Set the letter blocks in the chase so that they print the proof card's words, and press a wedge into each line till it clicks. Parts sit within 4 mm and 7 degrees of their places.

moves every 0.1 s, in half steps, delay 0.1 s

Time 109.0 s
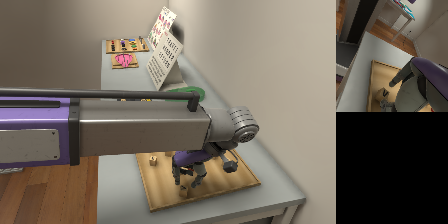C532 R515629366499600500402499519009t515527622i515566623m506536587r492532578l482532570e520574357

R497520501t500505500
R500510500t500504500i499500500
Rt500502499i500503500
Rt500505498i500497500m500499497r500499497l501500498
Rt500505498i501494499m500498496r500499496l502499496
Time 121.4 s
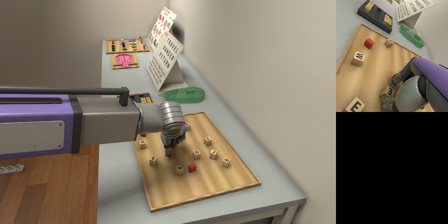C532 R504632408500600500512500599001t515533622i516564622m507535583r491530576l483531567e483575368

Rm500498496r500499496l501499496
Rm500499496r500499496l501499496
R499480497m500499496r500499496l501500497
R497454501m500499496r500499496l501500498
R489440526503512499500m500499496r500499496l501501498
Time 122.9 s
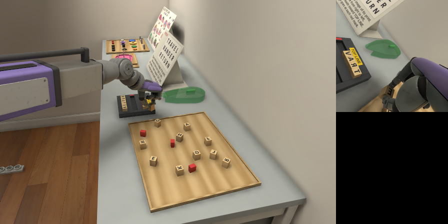C532 R483618465509599508578488561000t515533622i516563622m507532573r492529567l483531559e446567420

R454500628505550491500
R457504620505548491500
R460508611505544491500
R468514586503534492500
R479520556502524494500
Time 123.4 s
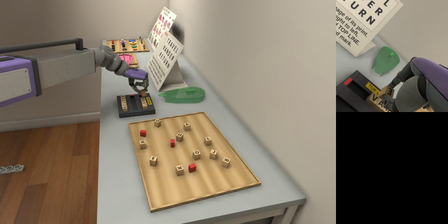C532 R473620495519598506595480525000t515533622i516563622m507532573r492529567l483531559e430572458

R489516526
R495506509503504499500
hold
R501498498500500500500
hold
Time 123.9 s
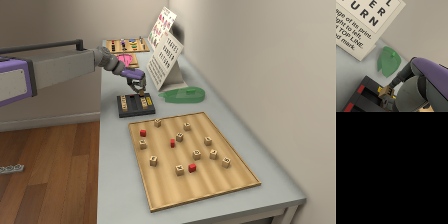C532 R471622499521598506596478519000t515533622i516563622m507532573r492529567l483531559e427575463

hold
R501502496499500502500
R501508496
R501510498497500501500
R499510497
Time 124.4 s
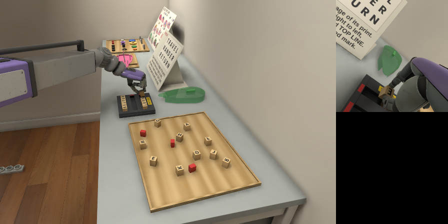C532 R472624499520598505596479520000t515533622i516563622m507532573r492529567l483531559e428576463

R499510497
R501510498
R501508498
R499508497
R497506497
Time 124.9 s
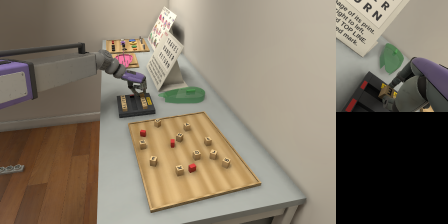C532 R472627499520598504596479520000t515533622i516563622m507532573r492529567l483531559e428579464

R496502499
R495498496
R499500497497500509500
R504502499495500520500
R510506501493500525500
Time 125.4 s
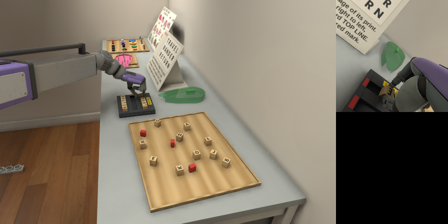C532 R471628499516599503597484520000t515533622i516564622m507532573r492529567l483531559e428579464

R511506499493500525500
R508504496496500518500
R504500493
R501500492
R500500494
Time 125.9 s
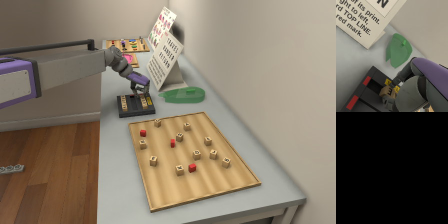C532 R472630498502600499598498520000t515533622i516564622m507532573r492529567l483531559e436576466

hold
R501498498
hold
hold
R499498497
hold
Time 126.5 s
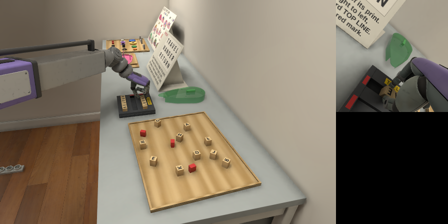C532 R473630498502600499598498520000t515533622i516564622m507532573r492529567l483531559e437576466

hold
Rt502508498r500500497
R499496496
hold
hold
Rt501507498i500494499
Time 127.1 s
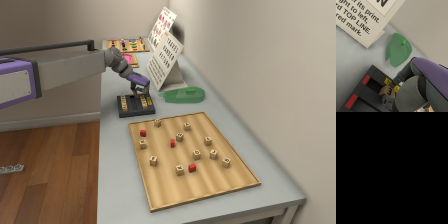C532 R473630498502600499598498520000t516533622i516564622m507532573r492529566l483531559e436576465

Rt500503499i500498500r500500499l501500500
Rt500499500i500501500r500500501l500500501
Rr499500500l500500501
Rt500499500i500501500r500500499l500500501
Rt500499500i500501500r500500499l501500500
Rt500498500i500502500
Rt500494500i500506501m500500502r500500501l500500502
